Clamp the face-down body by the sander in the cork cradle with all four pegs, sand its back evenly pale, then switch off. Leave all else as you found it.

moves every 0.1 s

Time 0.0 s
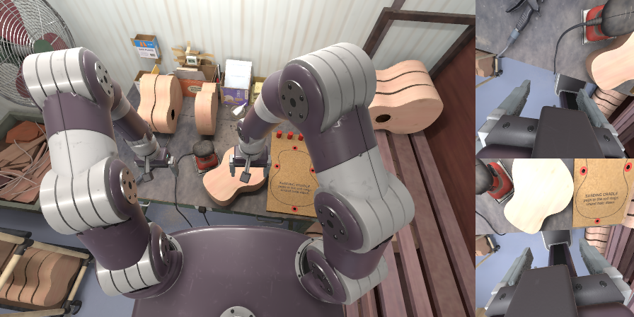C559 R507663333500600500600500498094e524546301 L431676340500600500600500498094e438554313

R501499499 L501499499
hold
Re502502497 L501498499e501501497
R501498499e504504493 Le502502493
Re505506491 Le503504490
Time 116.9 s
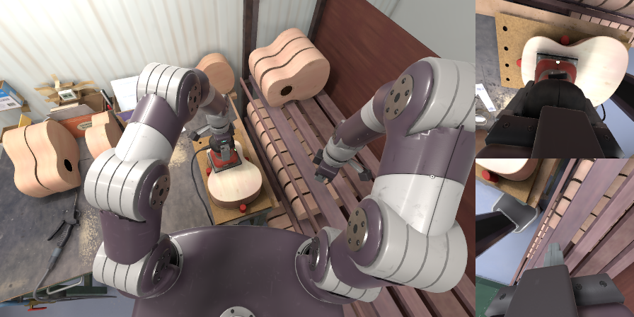C559 R564662327500600500552500585000e554544293 L483676362502600498532498405080e468565320

L492503456
L493503456
L494503456
L496503458
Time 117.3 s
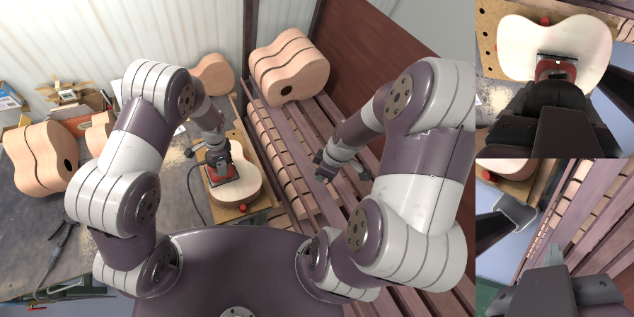C559 R564662327500600500552500585000e554544293 L481676347503600498532497405080e468558312

L498503461
L502503464
L505503468
L507503472
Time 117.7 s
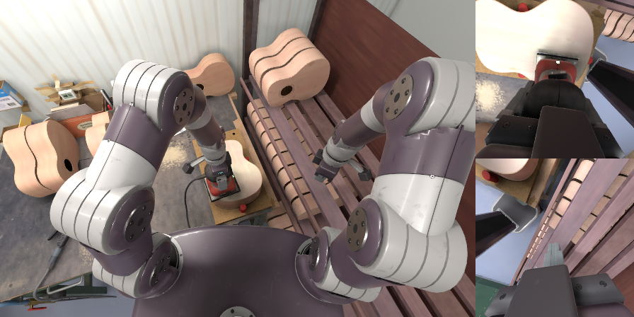C559 R564662327500600500552500585000e554544293 L482675334503600498532497405080e469555306

L508503476
L508503480
L507503484
L507502488
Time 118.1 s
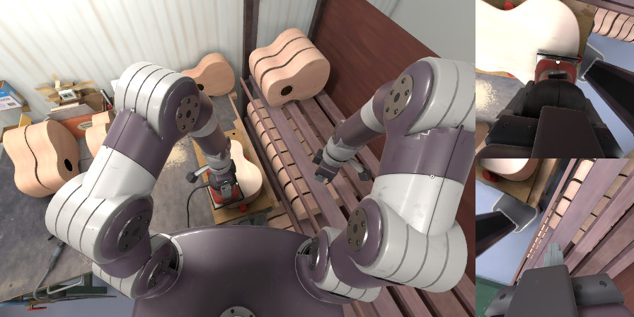C559 R564662327500600500552500585000e554544293 L486675328502600498532497405080e472553303

L506502491
L505503493
L503503495
hold
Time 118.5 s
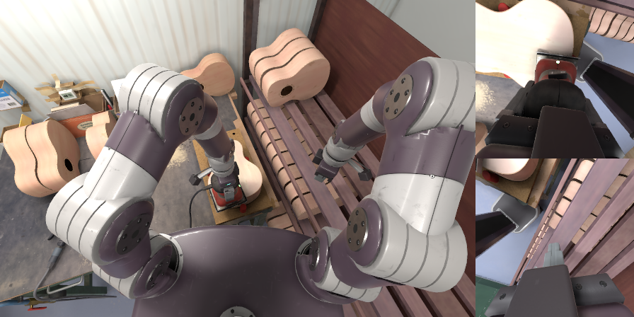C559 R564662328500600500552499585000e555544294 L488675326502600498532497405080e473553303

L501503498
hold
hold
hold
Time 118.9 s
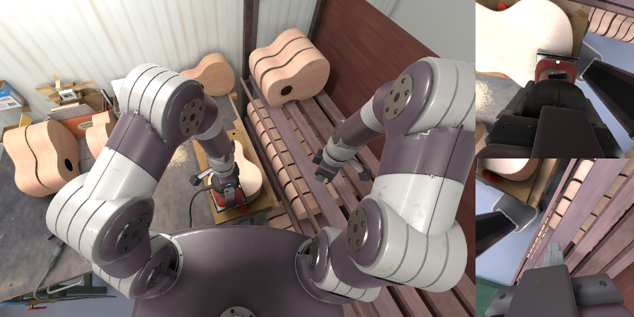C559 R564662328500600500552499585000e555544294 L488675326502600497533497406080e473553303

L501497500
L500490500
L500480501
R498499499 L497472500
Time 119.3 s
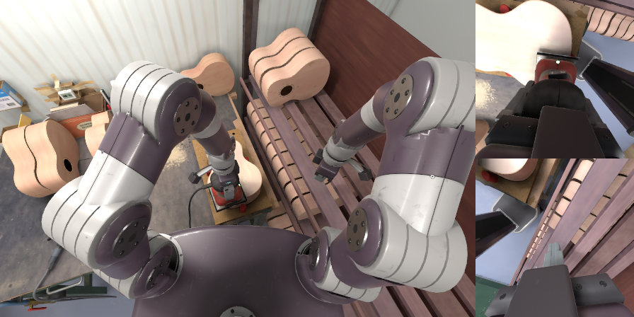C559 R564662327500600500552500585000e554544293 L487670325501600497532497405080e472551300

R487499498500498502500 L486474499
R475499499501495504500 L475480498
R461500502501493506500 L468487500
R450500504501492507500 L464493501
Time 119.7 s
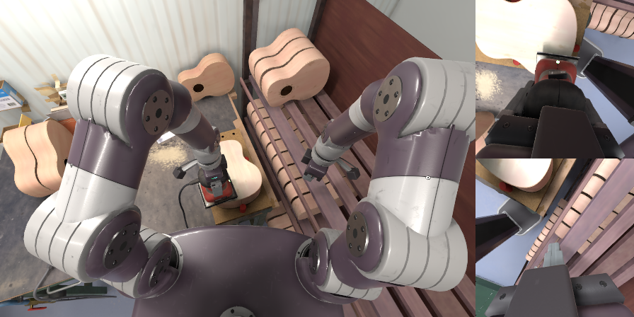C559 R554662328496600501547502588000e551544294 L479664326502600497532497405080e465545296

R445500504501491508500 L463496501
R443499503501490509500 L464496501
R443498502501490510500 L465496500
R443498503501490510500 L465496500
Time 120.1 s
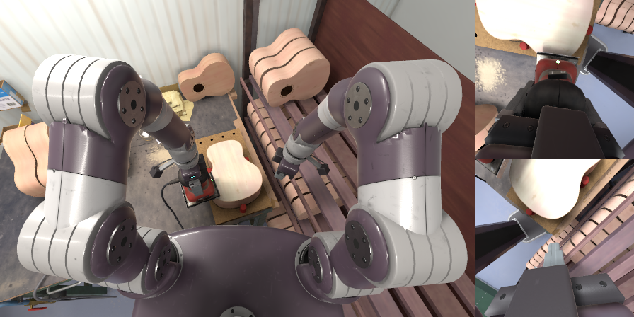C559 R529663330484599500533506594000e543545295 L462664326502600497532497405080e457545296

R443499503501490510500 L464496500
R442499503501490510500 L464497500
R442498503502490511500 L464498500
R443498503502490511500 L464499501
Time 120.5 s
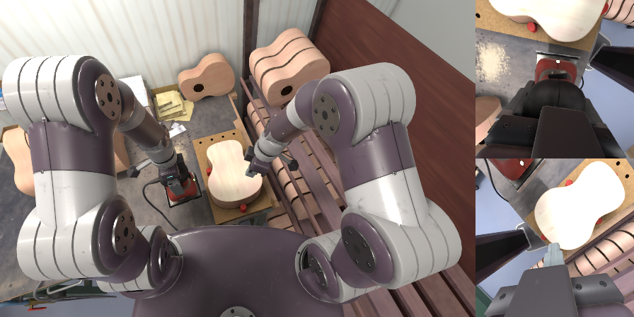C559 R508663331473596498520507598000e535548296 L448665327502600497532497405080e449545296

R444498502501490510500 L465500501
R444498503501491510500 L465501501
R444497503501491510500 L465503501
R444497503501490510500 L466505501
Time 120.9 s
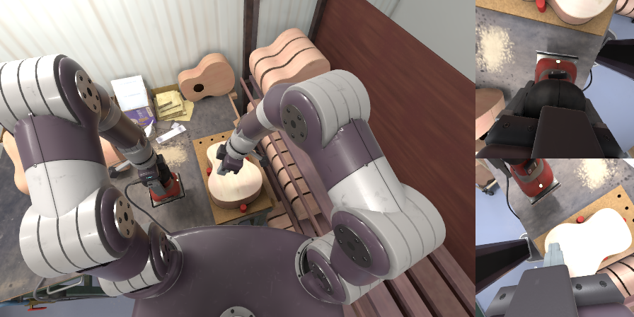C559 R482663333461592494504508600000e526553299 L431668327502600497532497405080e441547298

R444497502501490510500 L466506501501501501500
R444498502502490510500 L467507501
R444498502502491510500 L467508501501500502500
R445497502501491510500 L467509501501500502500
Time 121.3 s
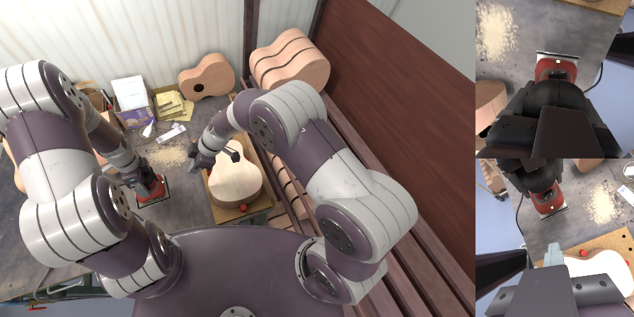C559 R458663334451587489489506599000e516560302 L417673328501600498532498405080e432551301

R446497502501490510500 L468510501
R446497502501490510500 L469510501501501501500
R447497502501491509500 L472509501
R449497501501492509500 L475507501501501502500
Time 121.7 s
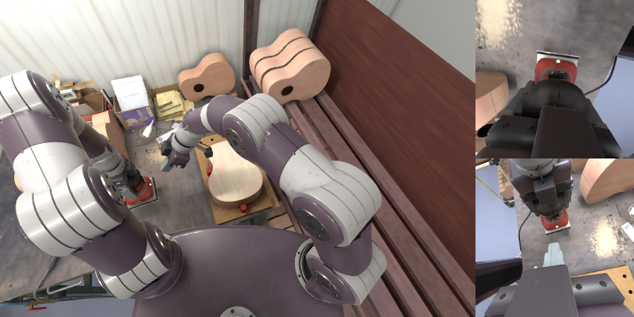C559 R435662336443581482475503597000e506570306 L405679328501600499532498405080e423557303

R458497501501493508500 L480504501
R470497500501495506500 L486502501
R484497500501497504500 L493499501
hold
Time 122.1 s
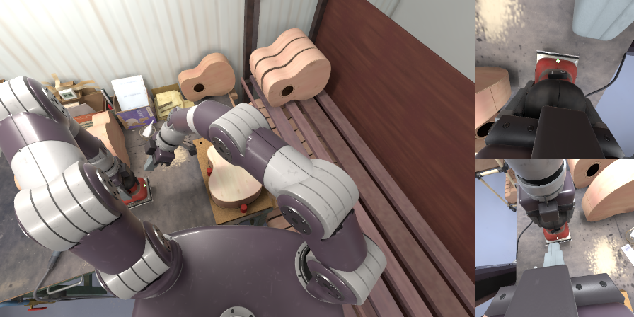C559 R425662336440577479468501595000e500577307 L400682329500600499531499405080e419561304

hold
hold
hold
L500495499
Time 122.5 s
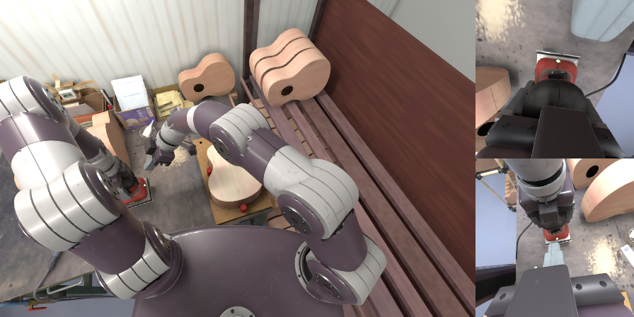C559 R424662336439577479468501595000e500577308 L399682329500600499531499405080e419561304

hold
hold
hold
hold
hold
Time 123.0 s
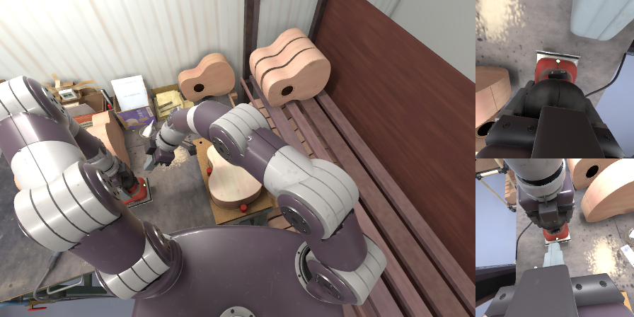C559 R424662336439577479468501595000e500577308 L399681329500600499531499405080e419560304

R503499499 L502495499
L503495499
hold
R502498498
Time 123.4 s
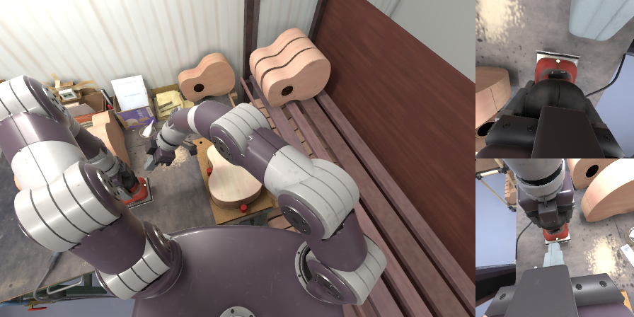C559 R425662336439577479468501595000e500577308 L400681329500600499531499405080e419560304

hold
R501500498
R498509496
R495520494
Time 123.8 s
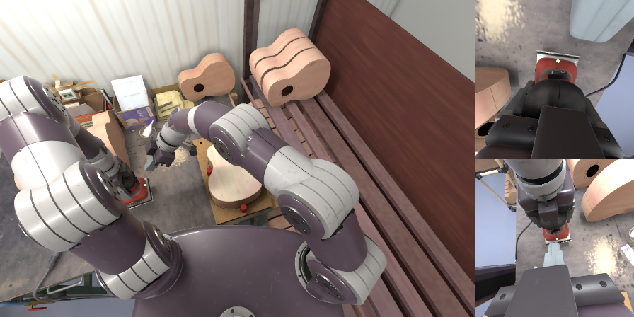C559 R424663336439577479468501595000e499578308 L400681329500600499531499405080e419560304

R492531492
R489536491
R486530489
R484519490
